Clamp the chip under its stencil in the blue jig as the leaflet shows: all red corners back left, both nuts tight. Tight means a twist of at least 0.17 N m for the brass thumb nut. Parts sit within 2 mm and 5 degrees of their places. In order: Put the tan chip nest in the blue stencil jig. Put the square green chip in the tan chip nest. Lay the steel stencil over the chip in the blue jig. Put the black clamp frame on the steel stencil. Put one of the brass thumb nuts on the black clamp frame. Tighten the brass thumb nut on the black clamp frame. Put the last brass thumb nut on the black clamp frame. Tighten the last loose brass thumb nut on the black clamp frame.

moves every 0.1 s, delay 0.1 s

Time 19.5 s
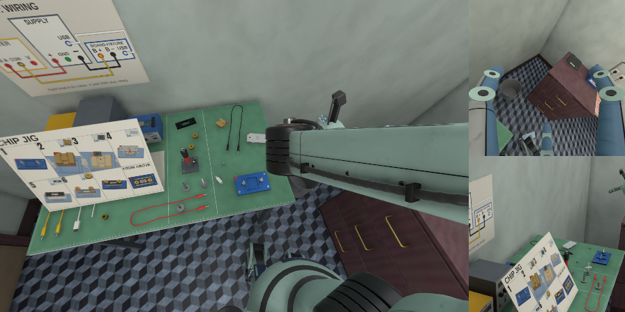C560 R570592315575550543552495414142t500418647i571541647m429541647e557501236

hold
B500501499
B499505497
B499510493
B498515489
B497520486
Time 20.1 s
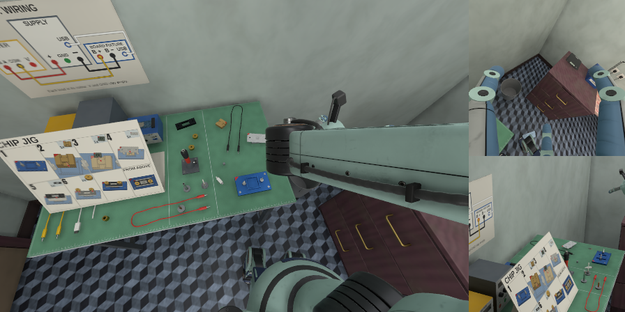C560 R570592315575550543552495414142t500418647i571541647m429541647e557501236

B497524484
B497527482
B496530479
B496533477
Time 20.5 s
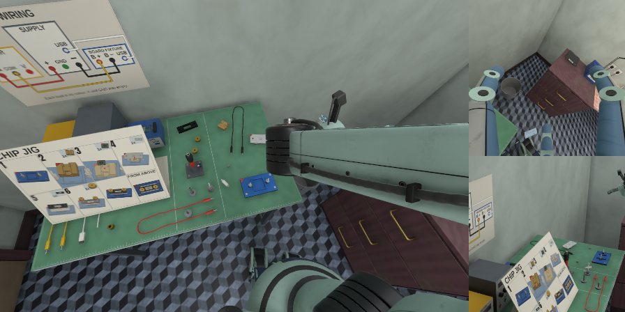C560 R570592315575550543552495414142t500418647i571541647m429541647e557501236

B496535476
B496536475
B496537475
B496536475
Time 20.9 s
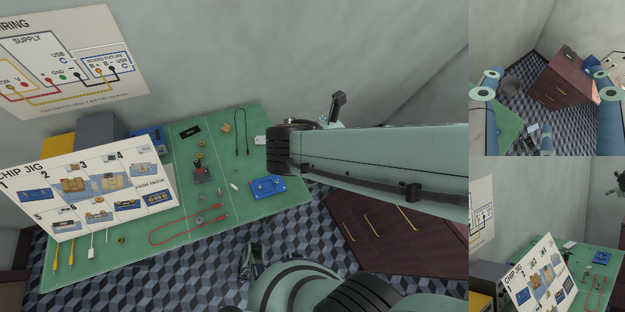C560 R570592315575550543552495414142t500418647i571541647m429541647e557501236

B496535475
B496533477
B496531479
B497528481
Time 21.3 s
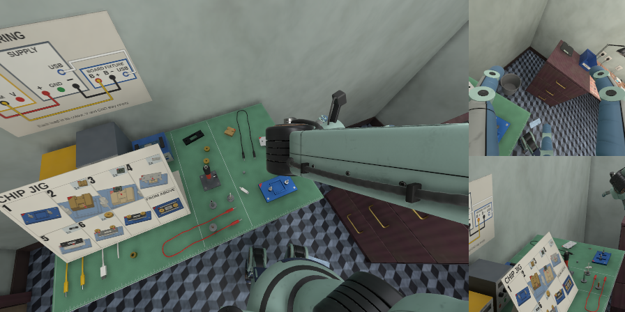C560 R570592315575550543552495414142t500418647i571541647m429541647e558501236

B497525483
B497521486
B498516488
B499511492
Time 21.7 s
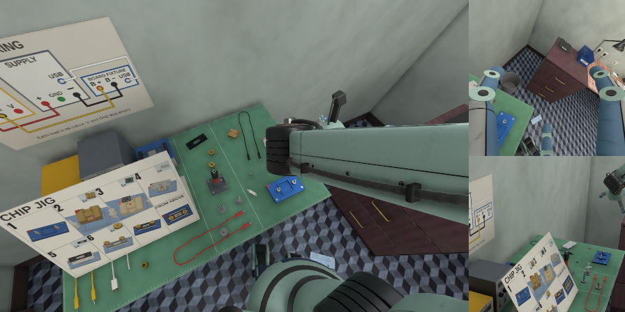C560 R570592315575550543552495414142t500418647i571541647m429541647e558501236

B499506496
hold
hold
hold
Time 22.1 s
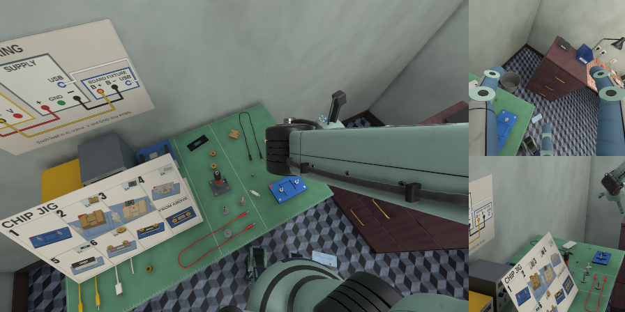C560 R570592315575550543552495414142t500418647i571541647m429541647e558501236

hold
hold
hold
hold
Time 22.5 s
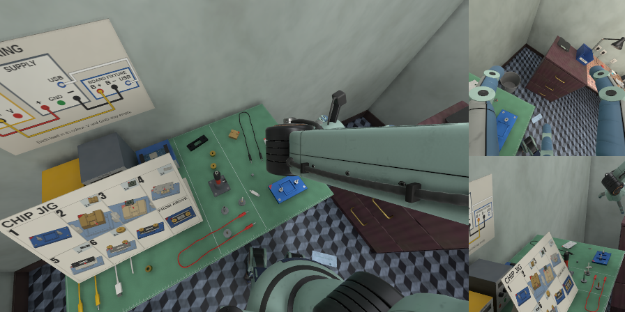C560 R570592315575550543552495414142t500418647i571541647m429541647e557501236

hold
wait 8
R495505505505502504500t500509500i492495500m508495500
R489511510510504509500t500512500i490494500m510494500
R484516515514506514500t500511500i491495500m509495500
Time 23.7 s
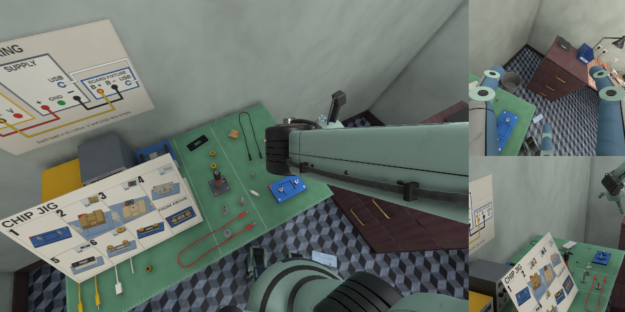C560 R569593316575551543551499414142t500421647i569540647m431540647e557501237

R480520518517508517500t500508499i491495499m509495499
R479521519518509518500t500506500i491495500m509495500
R479521520518509519500t500505500i491495500m509495500
R480521519517509519500t500506500i490494500m510494500
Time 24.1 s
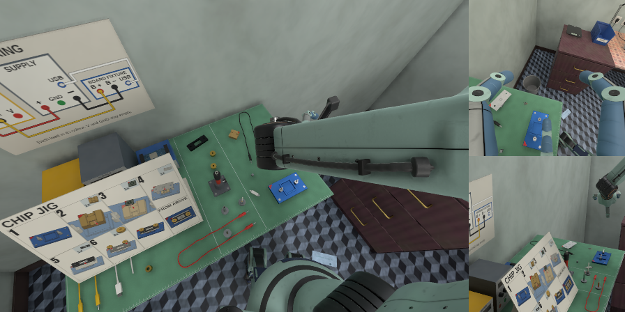C560 R561601323567557548536531412113t500434647i555532647m445532647e552502245

R480521519517509519500t500507500i490494500m510494500
R479520520516510520500t500508500i490494500m510494500
R479521520514511521500t500508500i490494498m510494498
R479521519513511521500t500508500i490494494m510494494
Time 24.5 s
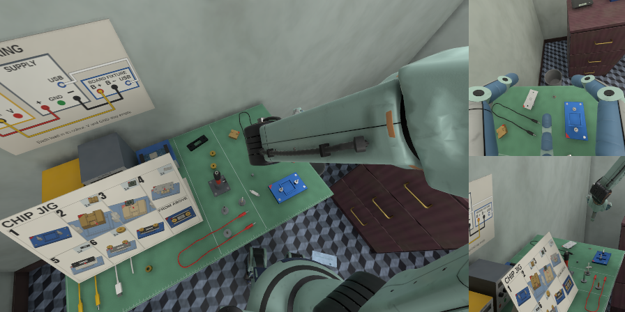C560 R551610332557563553510559420090t500442647i544525647m456525647e547504254

R480521519512512521500t500508500i490494490m510494490
R480521520510512521500t500508500i495497494m505497494
R480520519508513521500t500512494i496498495m504498495
R480520519507514521500t500512490i498499497m502499497
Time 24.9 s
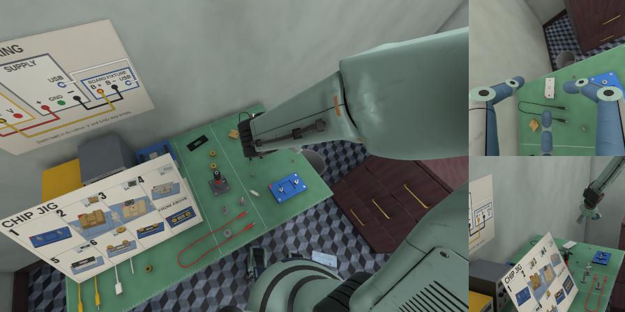C560 R541620340546570555475570433064t500452647i532518638m468518638e542508263

R480520520506514521500t500508494i497499498m503499498
R480520520504514521500t500502502i494497497m506497497
R480520519503515521500t500500501i501500500m499500500
R480520519501516520500t500502497i501500500m499500500
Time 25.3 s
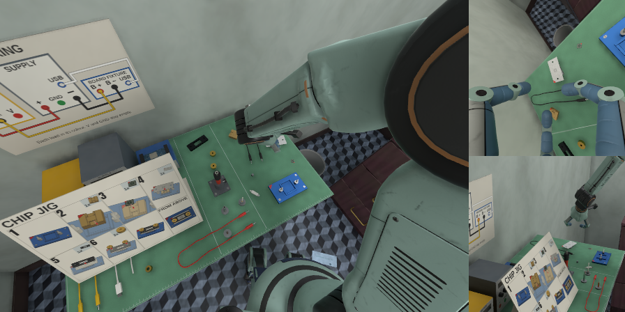C560 R532629349535578552440561448051t500464640i528516635m472516635e538512271

R480519519500516519500t500504497i497498499m503498499
R480519519499517518500t500500498i501501500m499501500
R480519519497517517500t500500497
R480518519496517517500i503502501m497502501
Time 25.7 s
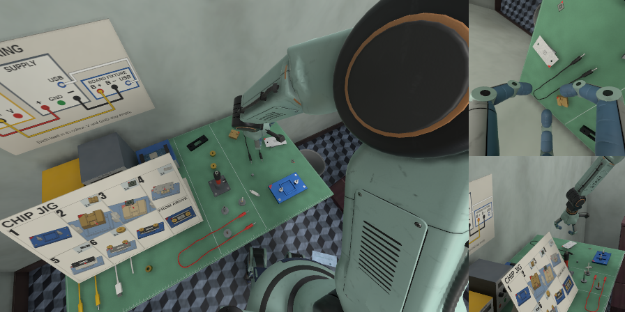C560 R523638357523587544414540468047t500466638i527515635m473515635e535518280

R480518520495518516500
R480518519493519514500
R480518519492519514500
R481518519492519513500
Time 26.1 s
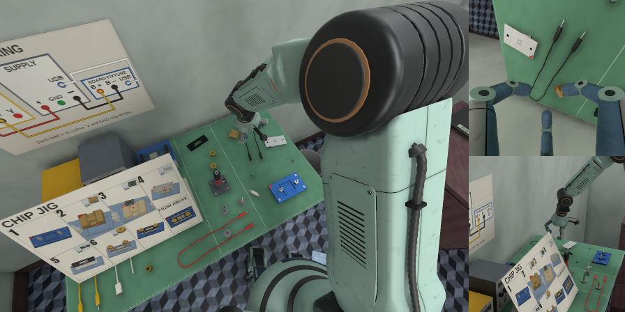C560 R513646365513594531402517492052t500466635i529517636m471517636e532527290

R482518518491519511500
R481519518490519510500
R481519518489519509500
R485519515489516506500
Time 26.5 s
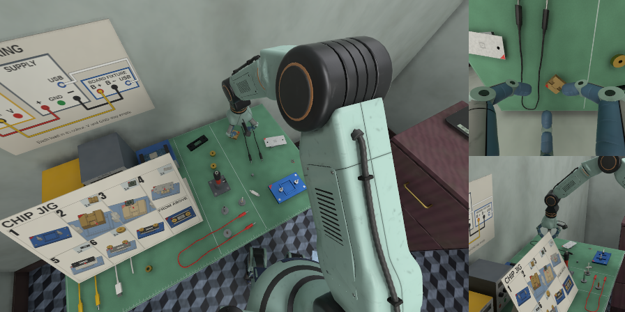C560 R506653372505598517402502517052t500466635i529517636m471517636e529540301

R489517511490512503500
R494510506494506502500
R498503501498501501500
R500500499500500500500
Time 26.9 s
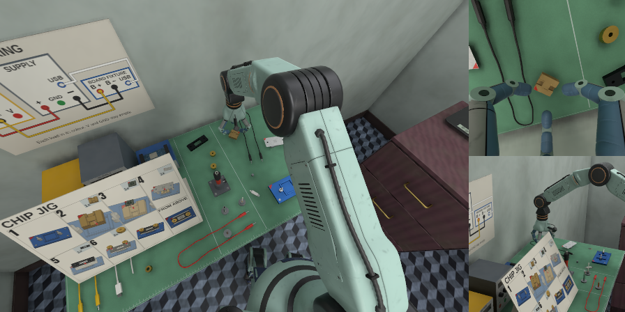C560 R499661378500600500408500539052t500466635i529517636m471517636e527554309

hold
hold
R500507501500499500500
R499515502
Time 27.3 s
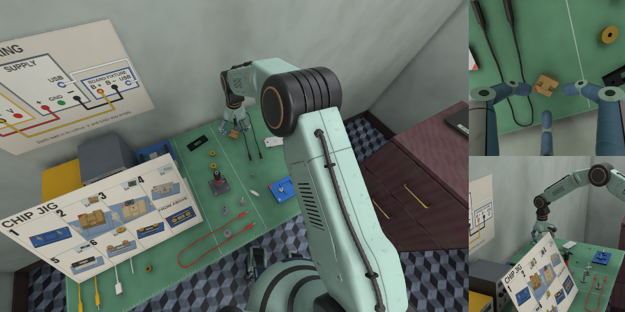C560 R499661378500600500408500539052t500466635i529517636m471517636e526555309

R499519502500499500500
R499518501500498500500
R499515501
R500512500
